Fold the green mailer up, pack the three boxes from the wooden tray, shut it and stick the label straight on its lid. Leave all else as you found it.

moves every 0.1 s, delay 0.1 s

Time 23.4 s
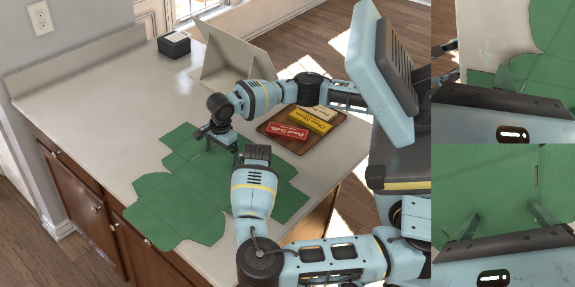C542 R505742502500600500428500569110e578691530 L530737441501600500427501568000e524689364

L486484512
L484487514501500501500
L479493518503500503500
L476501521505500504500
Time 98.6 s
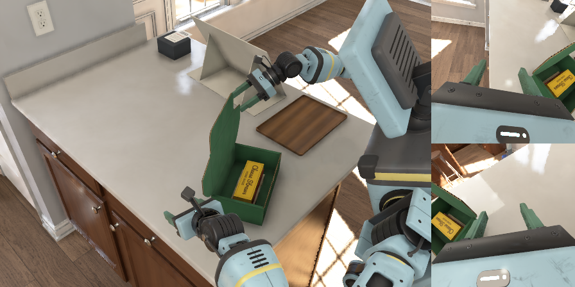C542 R518704531418550471467500594071e636695566 L480705418452550572583499555070e548678313

hold
hold
hold
R499500500
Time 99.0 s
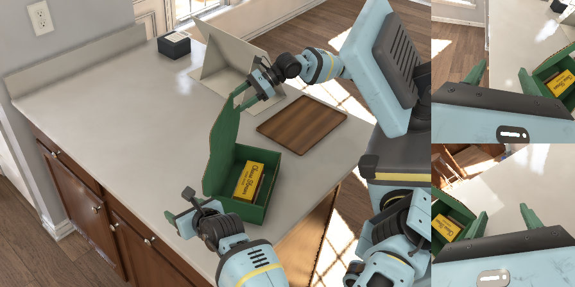C542 R518704531418550471467500594071e636695566 L480705418452550572583500555070e548678313

R499500499
hold
hold
hold
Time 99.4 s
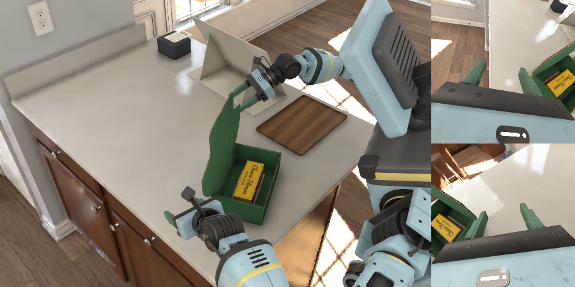C542 R517704530418550471467500594071e636695566 L480705418452550572583499555070e548678313

R494499489 L503499518
R489499479 L507498534500500501500
R495501480 L512499528
R506501484 L517500512
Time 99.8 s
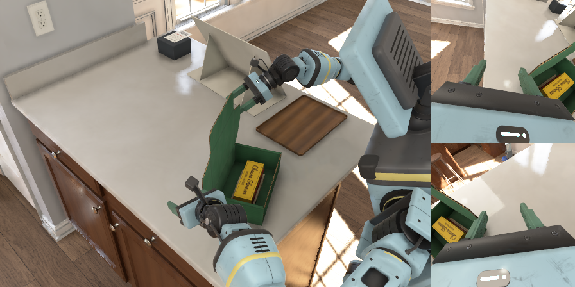C542 R515704525418550471467500594071e632695565 L482705427452550572583500555070e543676317

R514499485500498500500 L520499502500502500500
R516499482500494500500 L522500504500506500500
R512499481500489500500 L521500508500511500500
R509501481500484500500 L519502510500516500500
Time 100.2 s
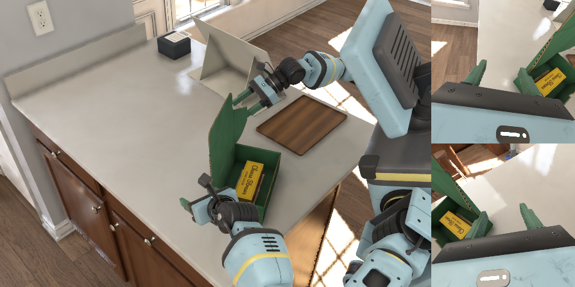C542 R521704519420550467462500592070e634696565 L491705428456550575586500550070e544676316

R504502481500481499500 L515502513500520500500
R500501479500479499500 L513501516500522499500
R496500476499477500500 L511499520500523500500
R495500474499475500490 L511500523500524500490
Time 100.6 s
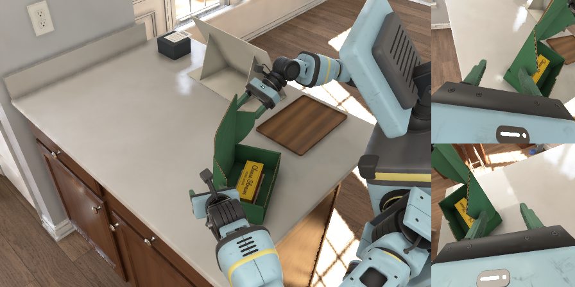C542 R522704511433551446437500577070e632697564 L497705434481551584597500523070e543676317

R495500472499475500500 L513500525500524500500
R496500469499476500486e468502481 L515500526500524500489
R496501470500479500500e469499481 L514500526500522500500
R494500476500483500488e471498480 L510500523500518500488
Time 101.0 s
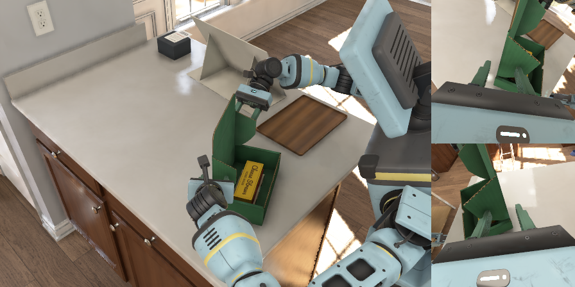C542 R520704499457550425413500549052e618700557 L503705444511550586599500487052e534676327

R493500480500486500500e474498481 L506500520500513500500
R491499484500490501460e480496484 L503500517500509500460
R489501490500495500500 L498501514500505499500
R486500496 L492500511
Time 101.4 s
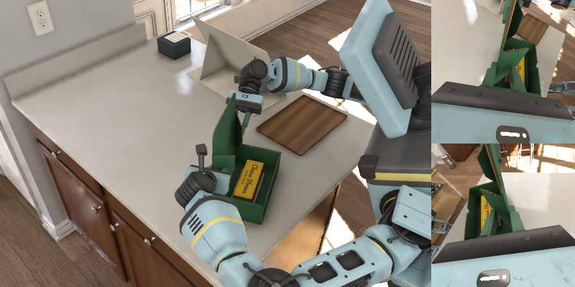C542 R517704491472550418405500532020e607699549 L505705452527550582595500469020e527677338

R490501499 L492500507
R494501499 L498500504500500501519
L501500500
L502501494500499500535
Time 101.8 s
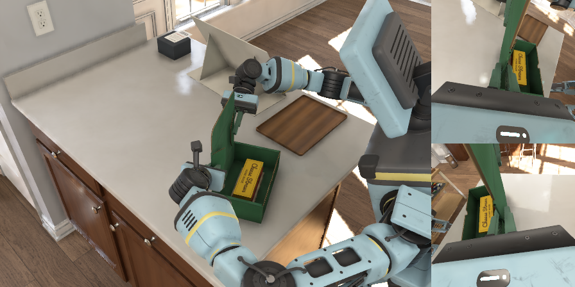C542 R514704491474550418405500531008e604697546 L503705454528550582594500467018e525677342

L501501485
L500500479500499500512
L496500472
L492500467500500500505
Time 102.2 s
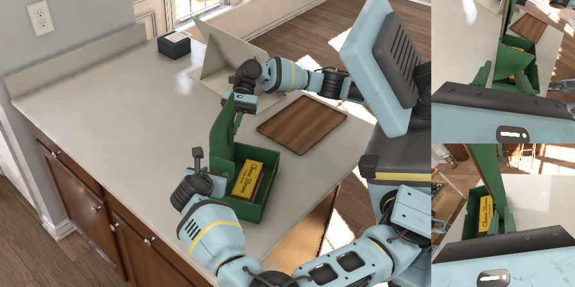C542 R514704491473550418405500531008e603697546 L503705447527550582595500468050e528678337

L484489474496499503500
L476473487489498508500e498478506
L473462496483496512500e492466519
L473460500479495515500e493461525
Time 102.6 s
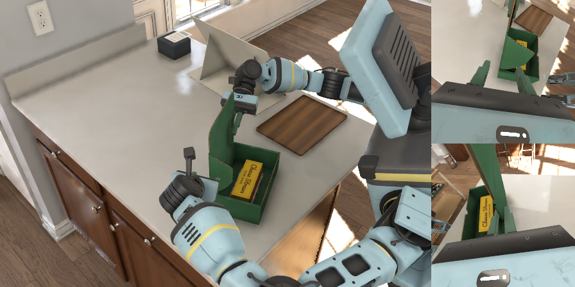C542 R514704490473550418405500531007e603697546 L495697438521560577595504470055e530675333

L478460506478495517500e493457532
L486461515478495517500
L493462524478494516500
L498465529478494516500
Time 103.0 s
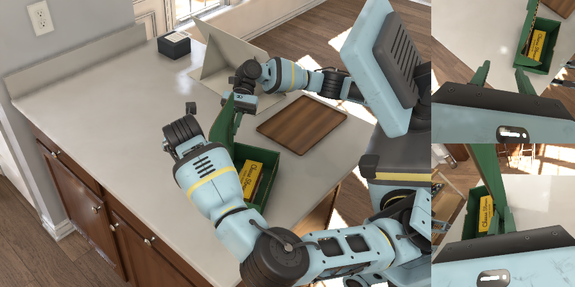C542 R514704490473550418405500531007e603697546 L487680442499584554595519473055e527657347

L503471533479495516500
L508479537479495516500e512460559
L511488541481495515500e515467561
L514494543484496513500e516477560
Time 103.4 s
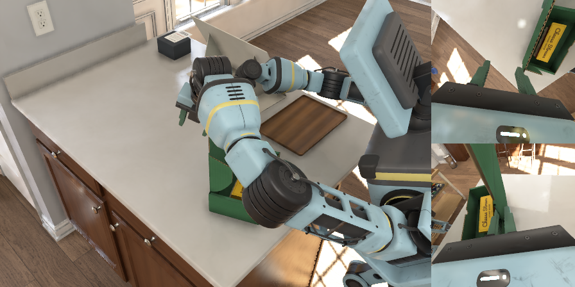C542 R514704490473550418405500531007e603697546 L489669457474593524591532472055e529639370

L516499545490498508500e514488555
L516500545e511496548
L511501532499500501500
L505501514
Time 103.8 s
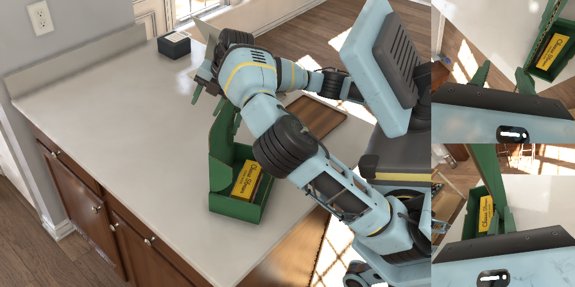C542 R514704490473550418405500531007e603697546 L496669476465593512588537470055e536633394

hold
hold
hold
hold
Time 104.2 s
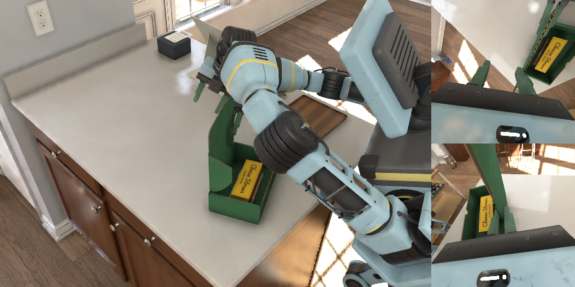C542 R514704491473550418405500532007e603697546 L497669477464593512588538470055e537633398

hold
L499499500
hold
L499500500
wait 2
L503504501500501500500
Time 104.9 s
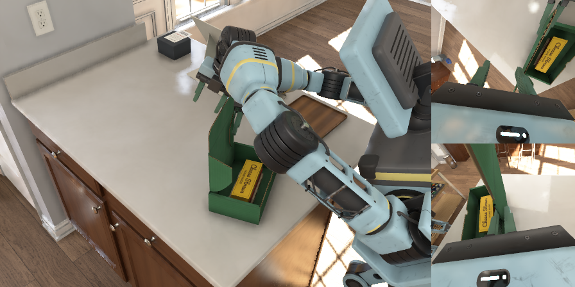C542 R514704491473550418405500532007e603697546 L496669477464593512588538470055e536633398

L508507502500502500500
L514506500500502500500
L518504496
L519506494
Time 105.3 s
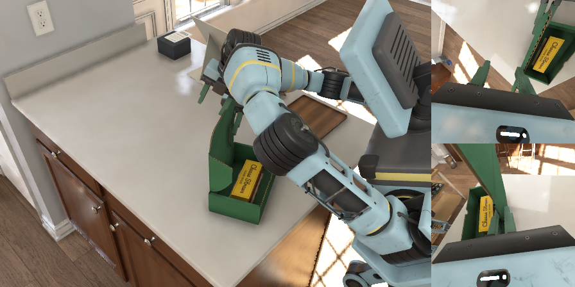C542 R514704490473550418405500531007e604697546 L501670477464593512587538468054e536633396

L519509494500500499500
L518513495500500497500e500497491
L516517496499500496500
L513521497498500494500
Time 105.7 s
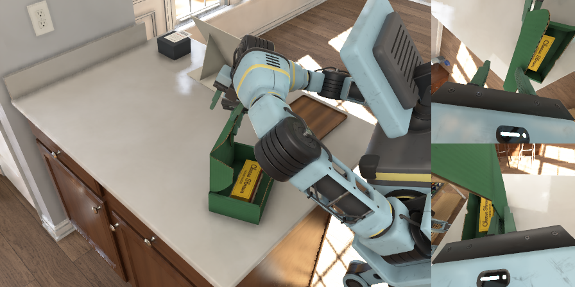C542 R514704490473550418405499531007e604697546 L509674474466593513588536468054e536631391

L510524498497500493500
L507526499497500493500
R499500502500501500518 L504526500498500493500
R501500506500502500500 L501517501
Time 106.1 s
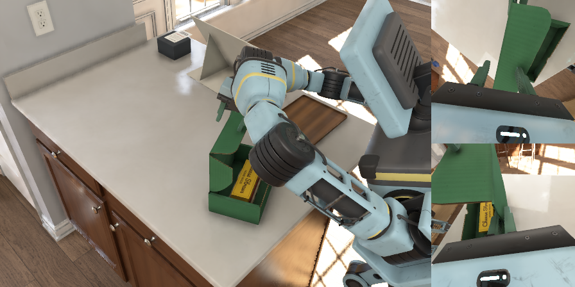C542 R514704490473550418405500531007e604697546 L513683472475596509591527467055e534635391

R505500511500505500534 L500509501500500498497
R511500518500512500500 L499512501499500498500
R515500523500520500512 L500520501499500498495e496507501
R517499528500527500500 L509521498501500503500e499500493
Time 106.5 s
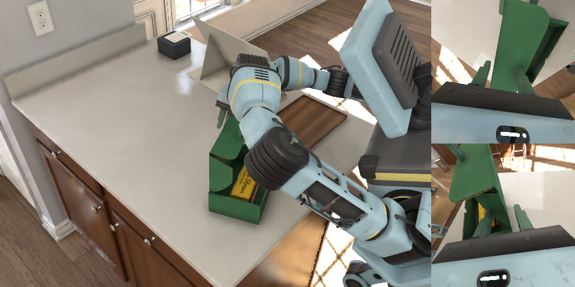C542 R517704496462551423410500544052e609699551 L513689472479598507592522466049e532638391

R520499530500531500500 L520518494504500510500e503491485
R525498526500531500500 L523516493505500512500
R528499522499528500500 L521518494504500511500
R528500518504517504488e542487515 L519520495504500510500
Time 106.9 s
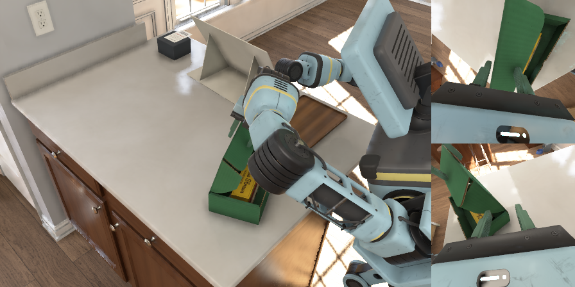C542 R527704508432551448439499579052e632696564 L521695469467594512588535468049e532635387

R528499515513502509500 L518524495504500511497e499502499
R527499514520492511500 L516526495504500511500e495508504
R526501514522488512500 L514528495504500510500
R525500515522487513500 L512526496504500508504
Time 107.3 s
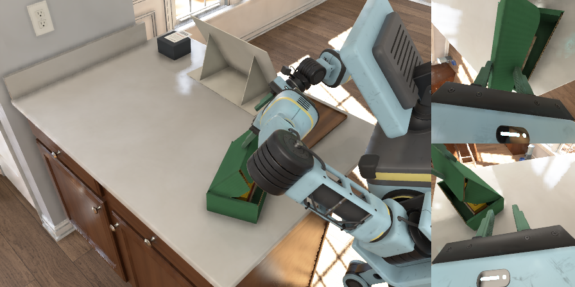C542 R540704515423550460442474577040e649692570 L529704466453586517581550470047e532635386

R524502518523488512500 L510527497502500507500
R520501522523488512500 L506526499502500506503
R518503524522488512500 L503527500502500505500
R516503525522488512500 L503521499499500497500e497508507
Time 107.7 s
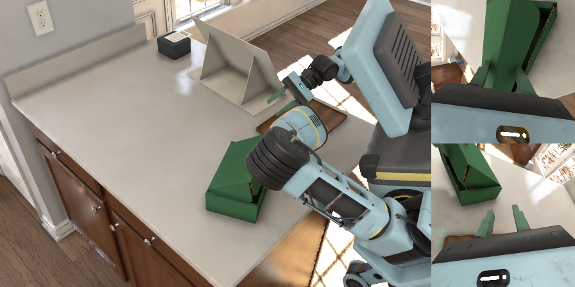C542 R550704523421548462439440551040e664690571 L534715465444580521575560473055e532637391

R516503525523488512500 L508513496494500484500e495507494
R516503526523488513500 L510508495490500475500
R516502525522488513500 L508507496489500472500
R517503526523488512500 L506509498490500473503
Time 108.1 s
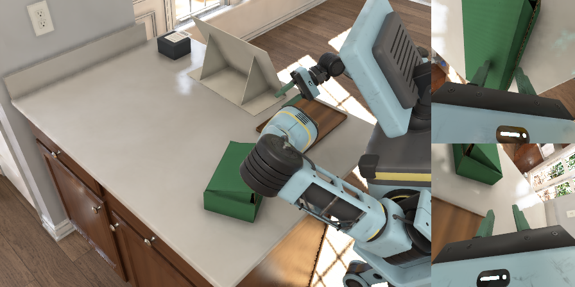C542 R557706535418545464447417516040e676688569 L537720464466593512588536468054e529641390

R517503526523488512500 L503510499492500477500
R513503520518490510500 L502510499494500482500
R505501510509495505500 L501510499496500488500
L499496498498500494500
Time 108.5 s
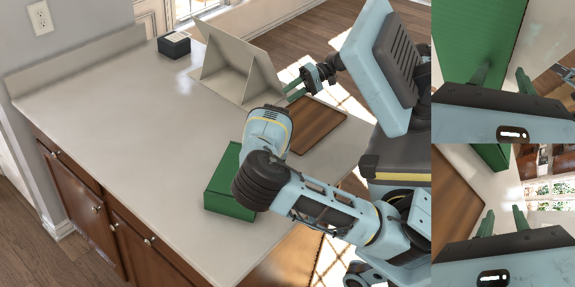C542 R563707544417542464461409484040e686686567 L539724463497600502594504466058e525651389

R500500499 L498472497e505486494
L494462488501500499503
L487470472502501499500
L481483460504502498500
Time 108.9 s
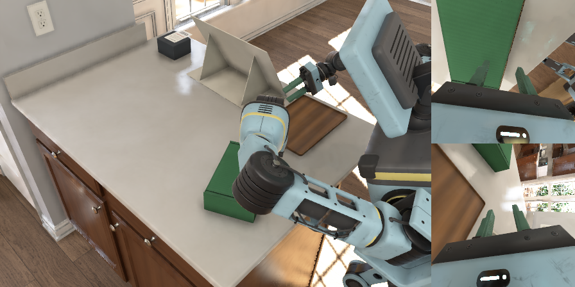C542 R563707544417542464461409483040e687686567 L537713459501600501594500465057e525648385

L478491456505503498500e500507444
L478494455506503497500e503513442
L479495455506503497500e507515442
L479496455506504497500
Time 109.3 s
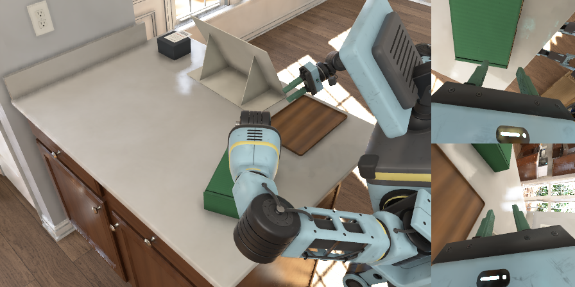C542 R563707544417542464461409483040e687686567 L527709440505599510592499461060e525651360

L479495456506504497500
L479495456506503497500
L479495455506503497500
L479495455506503497500e520518461
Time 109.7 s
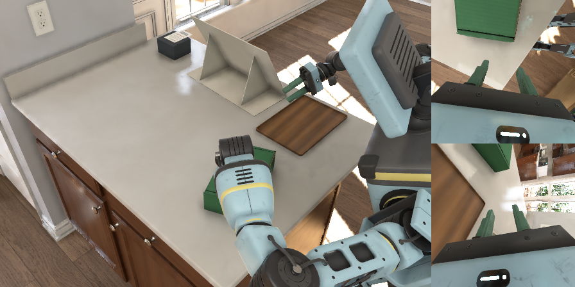C542 R563707544417542464461409483040e687686567 L518706421510597520590500456060e531660338

L479495455506503497500e520516467
L484496466504503498500e515510478
L493499484502502499500
hold
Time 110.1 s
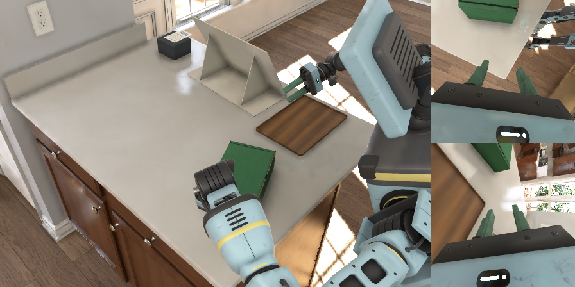C542 R563707544417542464461409483040e687686567 L510705404515595527588500452060e539667323

hold
hold
hold
hold
L500500500 B498497500
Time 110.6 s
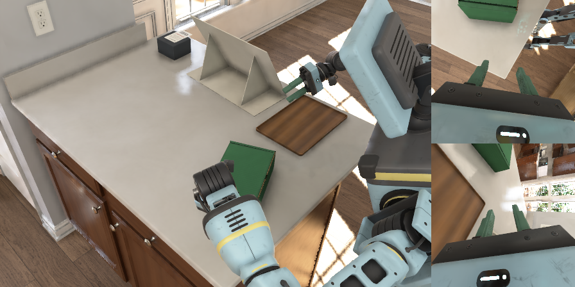C542 R563707544417542464461409483040e687686567 L510705404515595527588500452060e539667323

B494493501
B490488501
B485483501
B481478502
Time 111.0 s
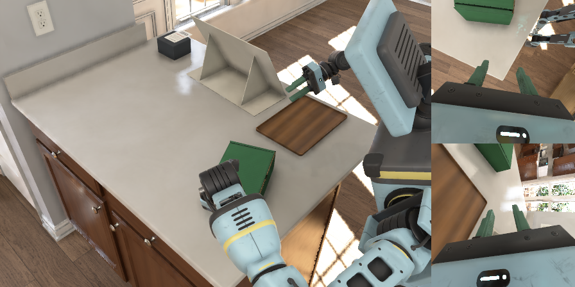C542 R567707546417542464461409483040e690686569 L515705406515595527588500452060e543667324

B478474503
B476471503
B473469502
B471467502
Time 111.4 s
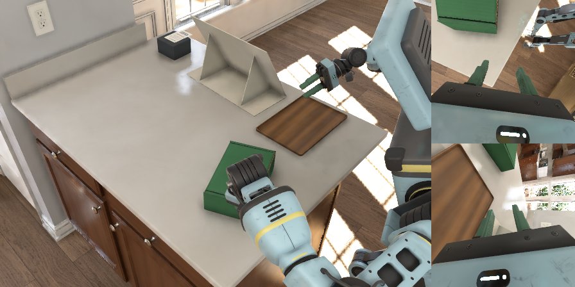C542 R581707551417542463461409483040e702686574 L529705410515595527588500453060e557667329

B470464503
B469463503
B469463503
B470464503
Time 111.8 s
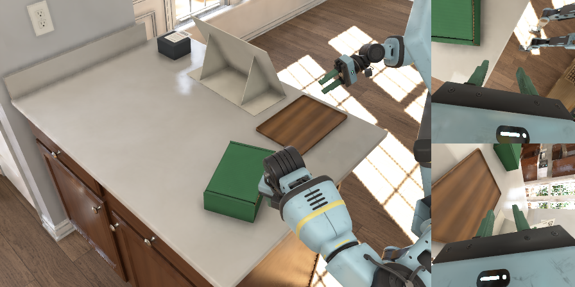C542 R599707558417542463462409482040e720686582 L549705417514595527588500453060e577667335

B471466503
B472467503
B474470503
B477473502
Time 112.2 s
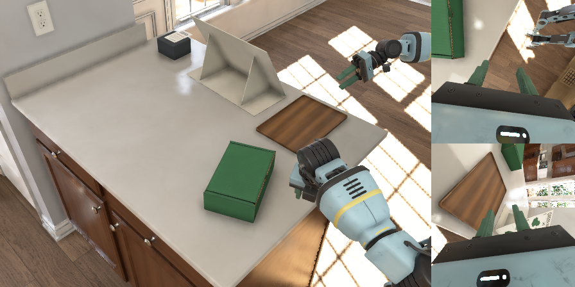C542 R616707564418542462462409482040e737686590 L567705423514595528589500454060e596667342

B480477502
B484481502
B487485501
B492490501
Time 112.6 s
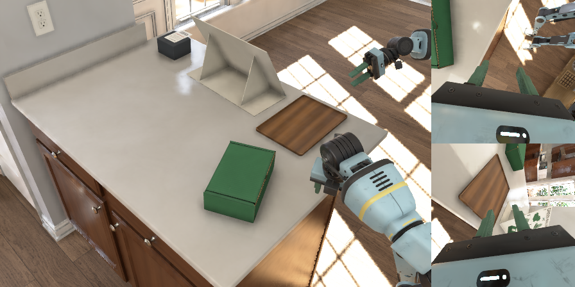C542 R628707569418542461462409482040e749686596 L580705427514595528589500455060e610667347

B496495501
hold
B501498500
B502494501
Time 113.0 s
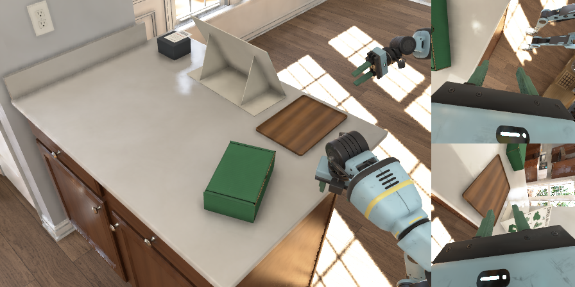C542 R630707570418542461462409482040e752686597 L582705428514595528589500455060e613667348

B503491502
B503489503
B504486504
B505483505
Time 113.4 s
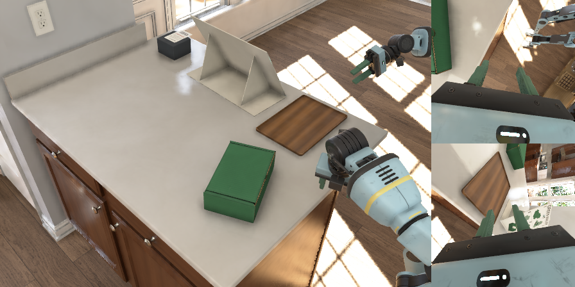C542 R629707574418542461462409482040e752686601 L582705432514595528590500456060e614667351

B506481505
B507479505
B507477506
B508475507
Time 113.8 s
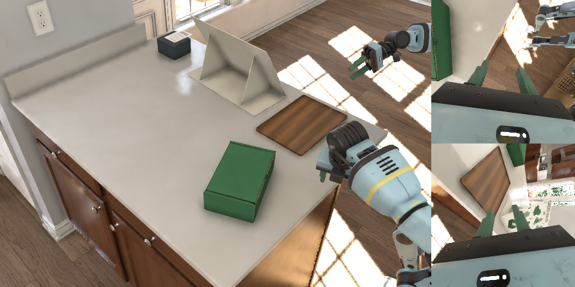C542 R629707581419542459462409481040e751686610 L584705439513595528590500457060e617667358

L500500500 B509473508
B510471508
B510469508
B511468509
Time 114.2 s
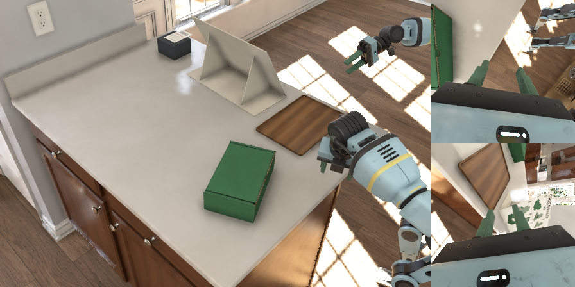C542 R628707592420542457463409480040e749686623 L586705448512595528591500459060e621667368

B511466509
B512464510
B512463510
B512463510
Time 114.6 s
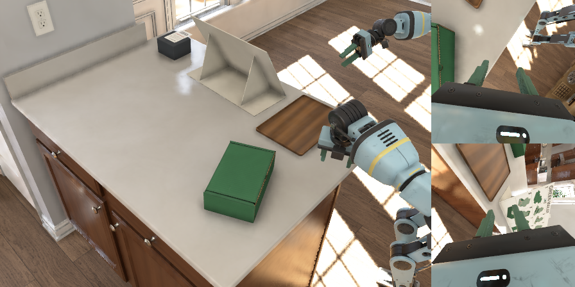C542 R626707605421542455463409479040e746686640 L589705460512595529592500462060e626667381

B512462510
B513461510
B513461511
B513461511
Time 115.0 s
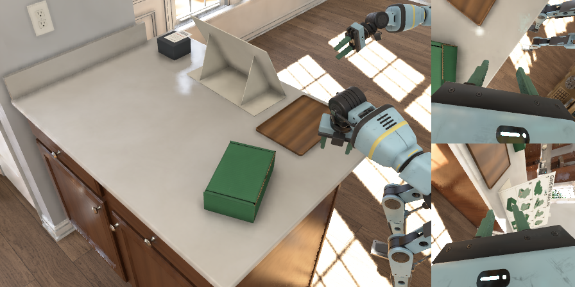C542 R624707620423542453464409478040e743686658 L591705474511595529594500465060e631667396

B513461511
B513461510
B513461510
B513462510
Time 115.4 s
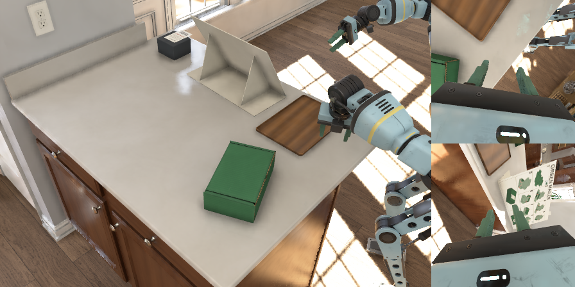C542 R621707635424542450465409477040e739686677 L593705488510595529595500468060e635667411

B512463510
B512464510
B512465510
B511466510
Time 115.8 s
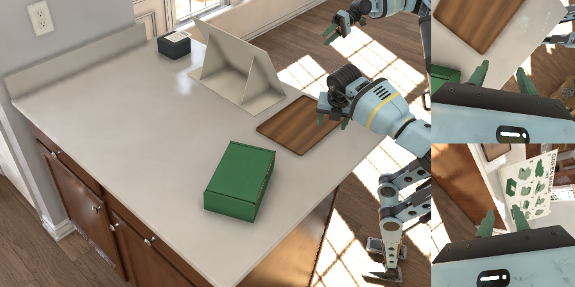C542 R618707649426542448466409476040e734686695 L594705501509595530596500471060e639667426

B510467509
B510469508
B510471508
B509473507
